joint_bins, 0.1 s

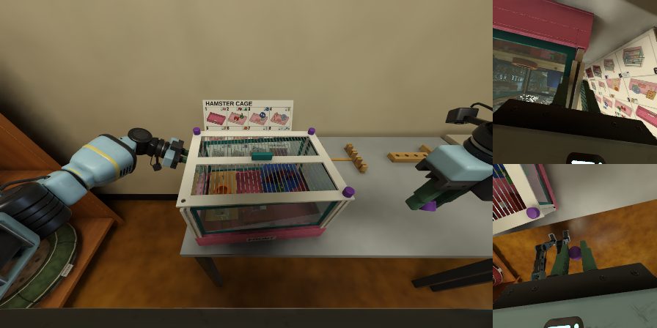R joints 133 76 -87 131 108 -103 58, 342 -330 1086, 2 0 -100, 0 -100 0, 21. L joints 90 34 -73 51 133 -67 92, 643 187 904, 9 -85 -52, 100 9 2, 23. Torso joints 440. Base. Head 0 45. Camera 177 0 1354, 71 0 -71, 0 -100 0

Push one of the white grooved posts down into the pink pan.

128 128 128 128 128 128 128 0 128 128 128 128 128 128 128 0 128 128 128 128 128 128
